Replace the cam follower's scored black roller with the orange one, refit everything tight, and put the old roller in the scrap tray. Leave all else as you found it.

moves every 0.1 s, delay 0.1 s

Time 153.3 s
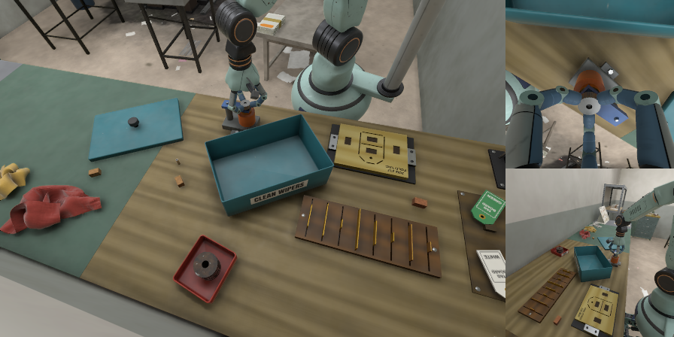C557 R485634392500600502405499532025t500479632i517510632m482509633e549524428

R500500499500554501500
R500499499500555501500
R500499499500555502500
R500500499500554502500
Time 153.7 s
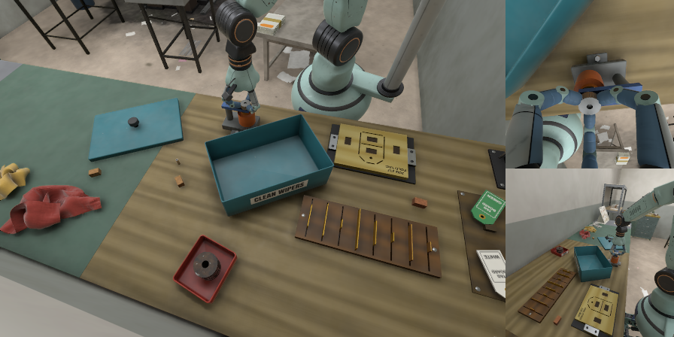C557 R485634392500600503450498587025t500479631i518510632m482510632e549524428

R499500499499554502500
R499499499499555502500
R499499499500555501500
R499500499500550501500
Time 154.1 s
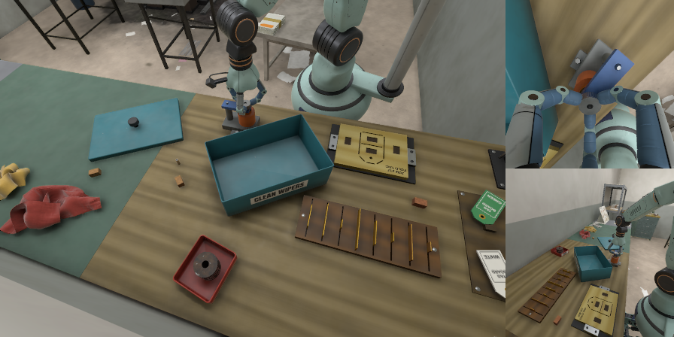C557 R485634392500600502540498592025t500480631i518510632m483510632e549524428

R499500499500532501500
hold
hold
R499499499500500500500
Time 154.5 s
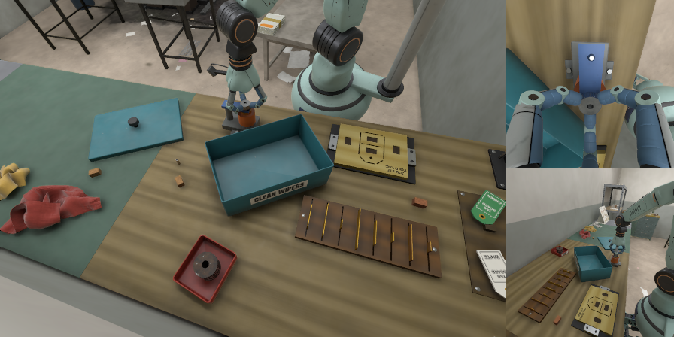C557 R485634392500600502572498570025t500480631i518510633m483510632e549524428

hold
Rt500504498i491496495m508494494
Rt500501500i497499499m503498499
Rt500499500i501500500m499500500
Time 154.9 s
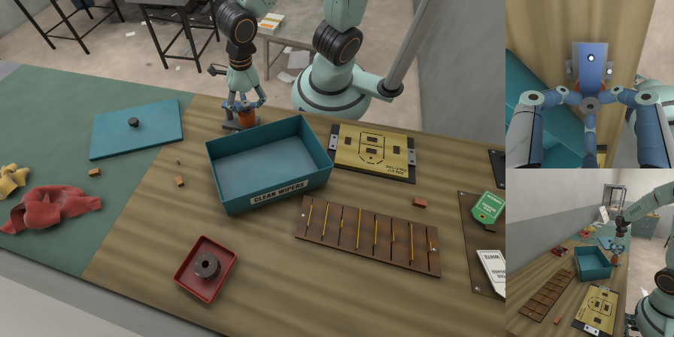C557 R485634392500600502572498569025t500480631i519510633m483510632e549524428

Rt500497500i502501500m497502500
Rt500495500i504502500m496502500
R500500500t500494500i505503499m494503499
Rt500495501m495502500
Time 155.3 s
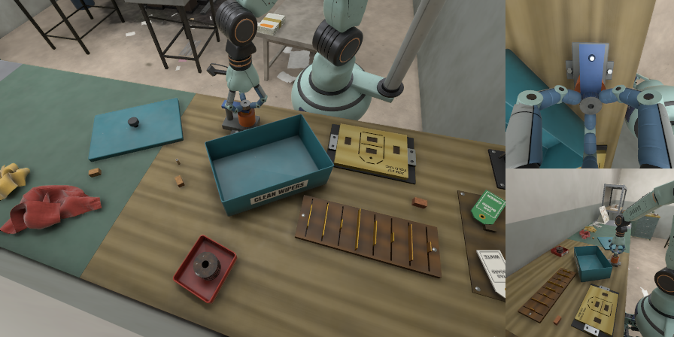C557 R485634392500600502572498570033t500476632i522512633m480513633e549524428

Ri502502500m497501500
hold
hold
R500500500500496500500
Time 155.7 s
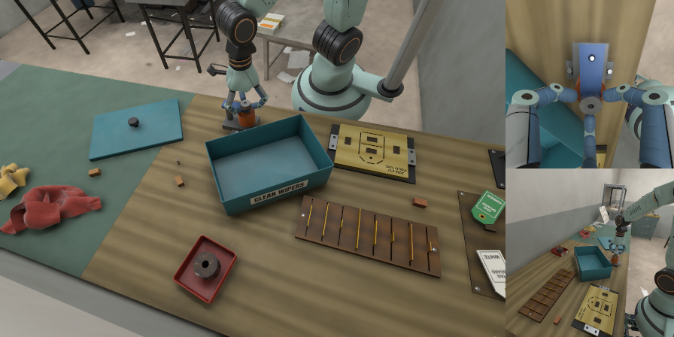C557 R485634392500600502572498570040t500472633i525514633m476514632e549524428

R500500500500477500500
R500500500500456499500
R500500500501447498500
R500500500501447499500
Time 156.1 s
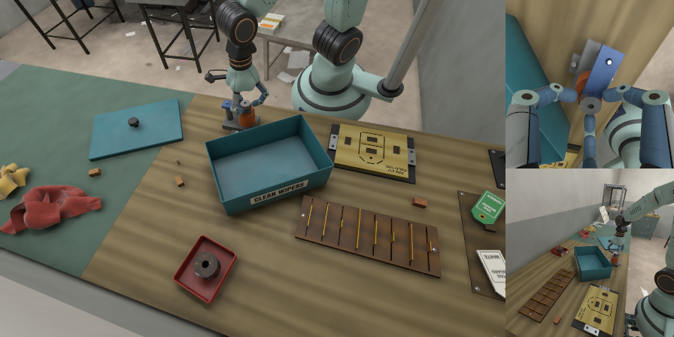C557 R485634392500600503525497597040t500472633i525514633m476514632e549524428

R500500500500446499500
R500500500500445498500
R500500500500445498500
R500500500500445499500
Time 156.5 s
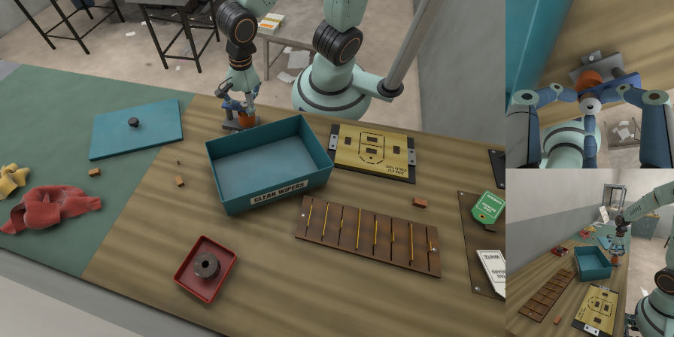C557 R485634392500600502445498584040t500472633i525514633m476514632e549524428

R500500500500446499500
R500500500501446499500
R499500500501446498500
R500500500500446498500
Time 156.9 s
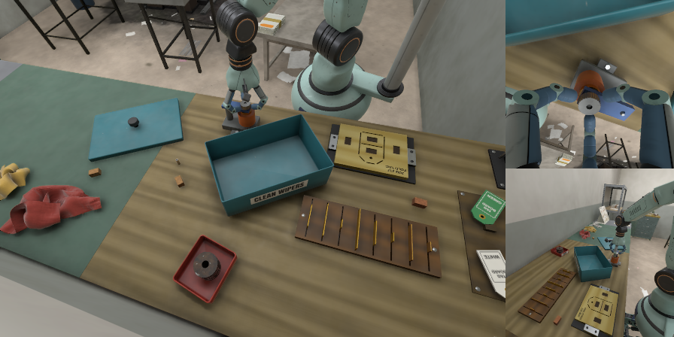C557 R485634392500600503401499517040t500472633i525514633m476514632e549524428

R500500500500445499500
R500499500501445499500
R500500500501446499500
R500500500500446498500
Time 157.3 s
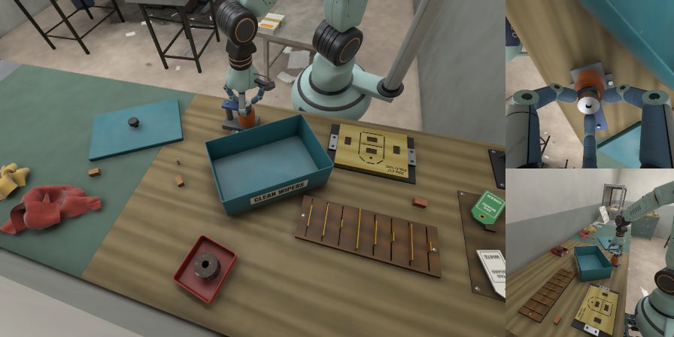C557 R485634392499600503421501439040t500472633i525514633m476514632e549523428

R500500500500446498500
R500500500501446499500
R500500500501446499500
R500500500500445498500
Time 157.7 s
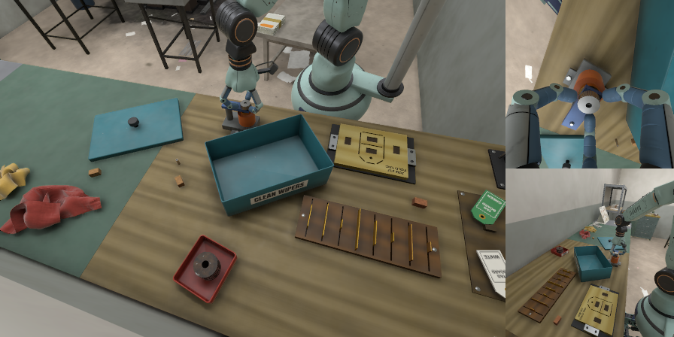C557 R485634392500600503491502400040t500472633i525514633m476514632e549524428

R500500500500445498500
R500500500501446499500
R500500500501446499500
R500500500500446499500
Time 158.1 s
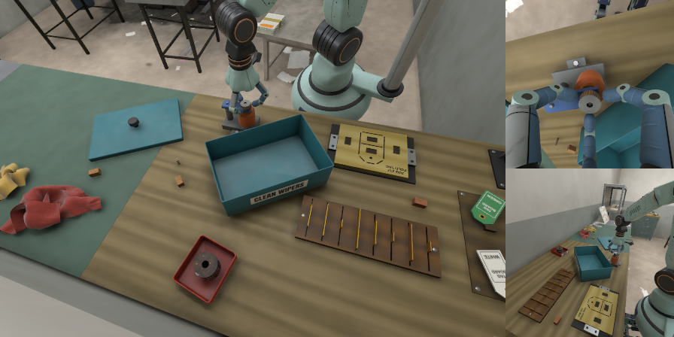C557 R485634392500600503560502420040t500472633i525514633m476514632e549524428

R500500500500446499500
R500499500500446499500
R500499500501445499500
R500500500501450499500
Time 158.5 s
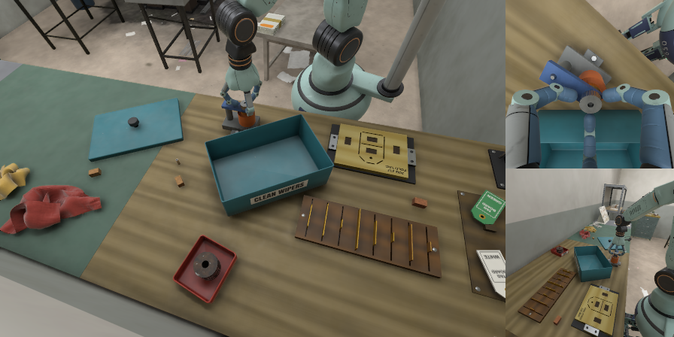C557 R485633392499600502600501500040t500472633i525514633m476514632e549523428

R500500500500468499500
hold
hold
R500500500500500500500
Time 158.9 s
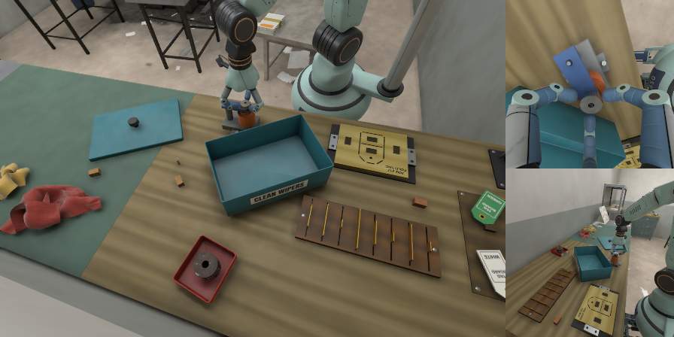C557 R485633392500600502596500528040t500472633i525514633m476514632e549523428

hold
Rt500507500i495497500m504498500
hold
Rm504498500
Rt500503500i495497500m504498500
Rt500502500i499500499m504498500
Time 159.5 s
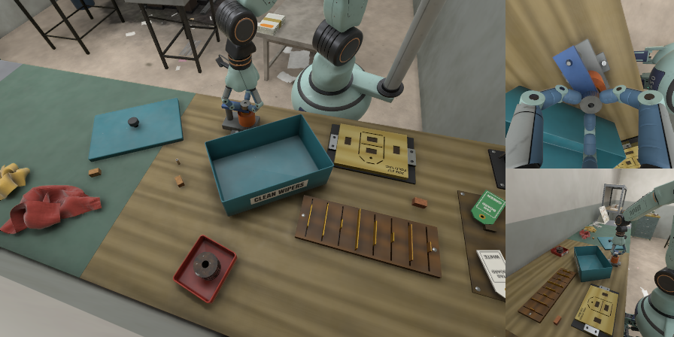C557 R485633392500600502596500528029t500479633i520512633m480512632e549523428

Rt500502500m504498500
Rt500499500i498499499m500499500
Rt500502498i493496497m504497497
Rt500504496i489493494m507495494
Rt500505496m508495494
R500500500500504500500t500505497i490494494m509495495
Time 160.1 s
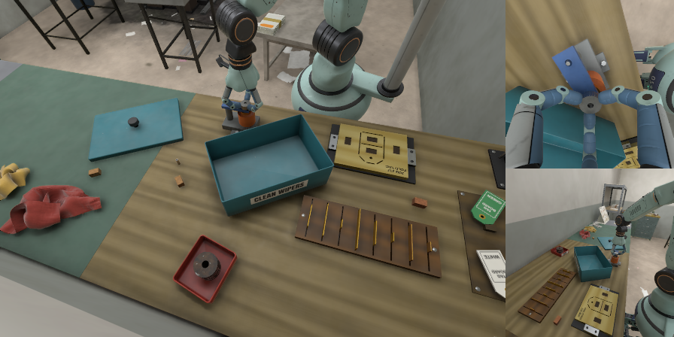C557 R485634392500600502596500528025t500480631i519511632m482510631e549523428

R500500500500521500500t500506497i489494493m510495495
R500500500500540501500i488494493m510495494
R500500500500549501500m510494494
R500500500500550501500t500507496i487494492
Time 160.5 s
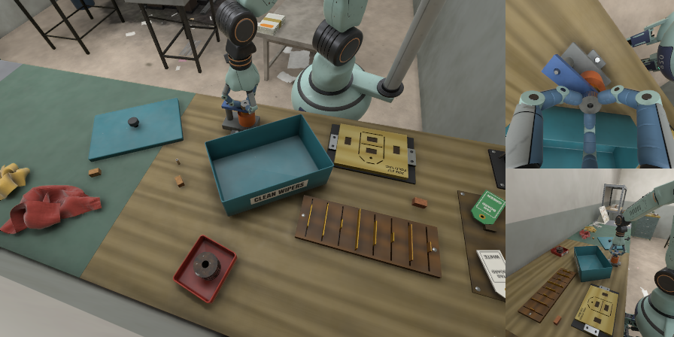C557 R485634392500600502598501478025t500480632i519510632m483510631e549524428

R500500500500550501500m511494494
R500500499500550502500
R500500499500550502500
R500500500499550501500
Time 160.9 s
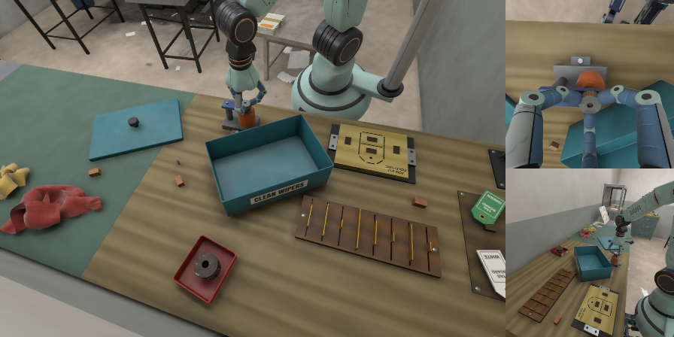C557 R485634392500600503555503417025t500480632i519509632m483509632e549524428

R500500500499551501500
R500500499500550501500
R500500499500549501500
R500500499500550501500
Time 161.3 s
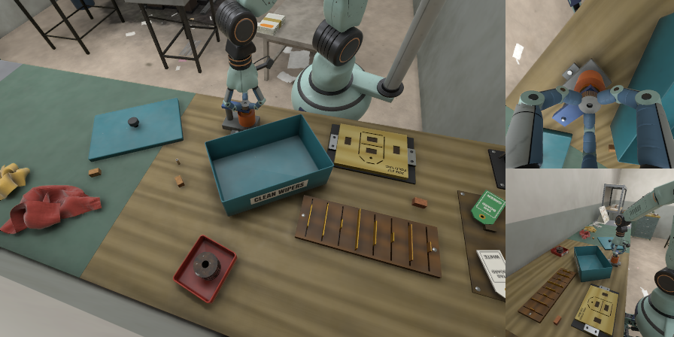C557 R485634392500600502491502400025t500479632i518509632m483509632e549524428

R500500499500550502500
R500500499500550502500
R500500499499550501500
R500500499499550501500
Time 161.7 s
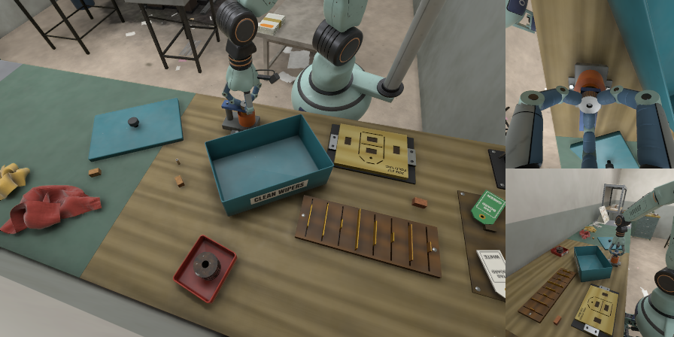C557 R485634392500600502425501434025t500479632i518509632m482509632e549523428

R500500499500550501500
R500500499500550501500
R500500499500551502500
R500500499500547502500
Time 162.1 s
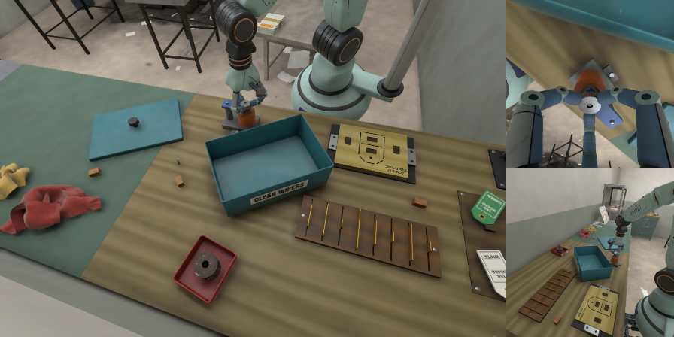C557 R485634392500600502400500504025t500479632i518509632m483510632e549524428

R499500499500529501500
R499500499500510500500
Ri488496493m511493492
hold
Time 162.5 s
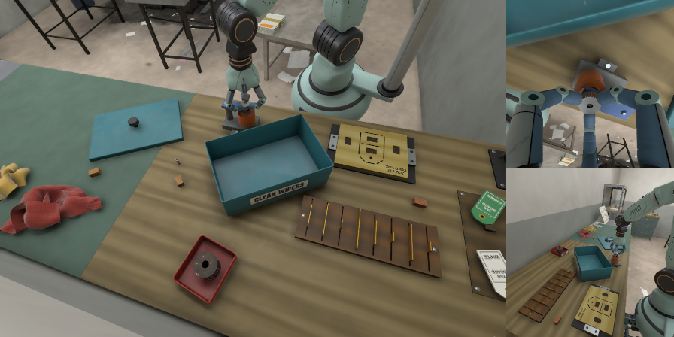C557 R485634392500600502408499539025t500480632i518510632m482509632e549524428

R499500499500503500500t500510495i485493491m514492490
R499500499500520501500t500517489i477488481m523487480
R499500499500538501500t500521485i472485475m528484473
R499500499500546501500i471486474
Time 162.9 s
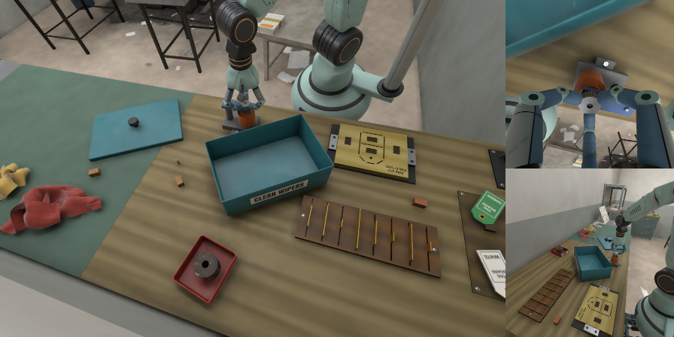C557 R485634392500600502423498564024t500480632i518509632m483510632e549524428

R499500499500548502500
R499500499500547502500
R499500499500548501500i470486473m527483473
R498500499500549501500
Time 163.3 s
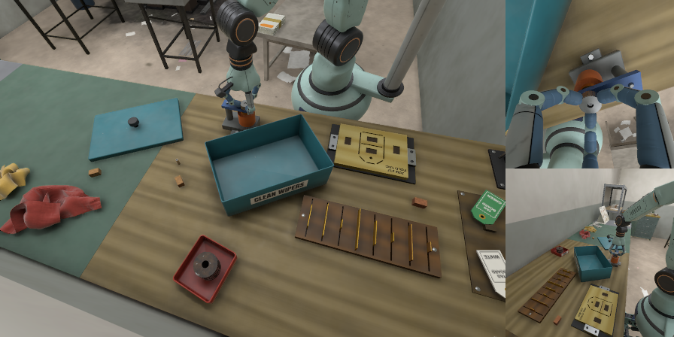C557 R486634392500600502484498599025t500480632i521507632m485513632e549523428

R498501499500545501500t500521484i467489472m524479472
R499501499500529501500
Rt500521484i466495473m522473471
Ri465497473m521471470
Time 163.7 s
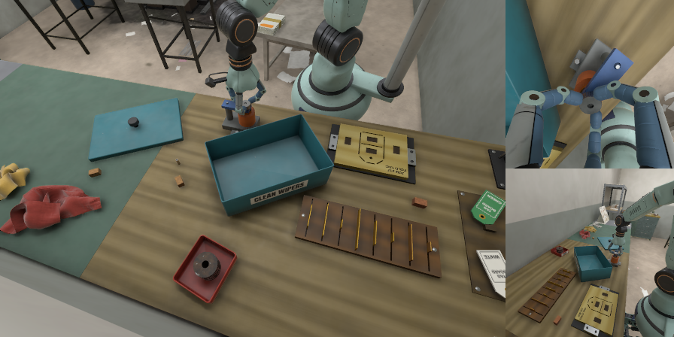C557 R485634392500600503526497596026t500481632i522502632m488518632e549524428

hold
R499500500500502500500i465498473m520470469
R499500500499508500500
R500500500499512500500i465500473m520468468
R500500500500509500500
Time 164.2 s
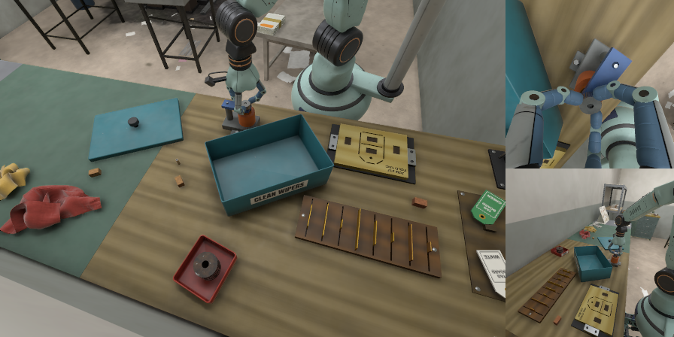C557 R485634392500600502533498594026t500481632i521501632m488519632e549524428

Ri464503474m518466469
Rm517465470
Ri464505474m517465469
R500500500500503501500
R500500500500508501500
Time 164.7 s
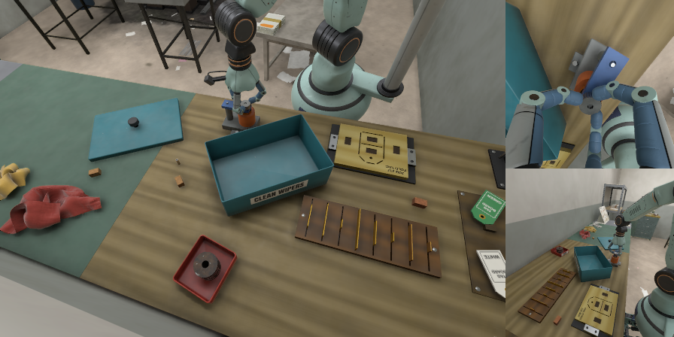C557 R485634392500600503536498593026t500481632i521500632m488519632e549524428

R501500500500512501500
R501500500500509500500
hold
R501500500
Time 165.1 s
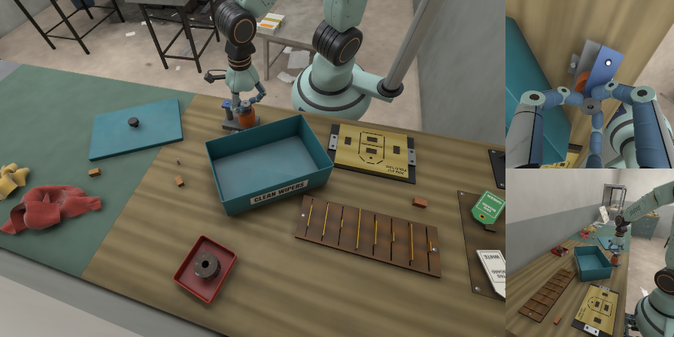C557 R485634392500600503545497589026t500481631i520499631m489520631e549524428

hold
Rt501516489i469501477m518470473
Rt500506497i489499494m509489493
Rt500499500i501500500m499500500
Rt500497500i503502500m497502500
Rt500495500i504503500m495503500
Rt500491501i507510501m490502501
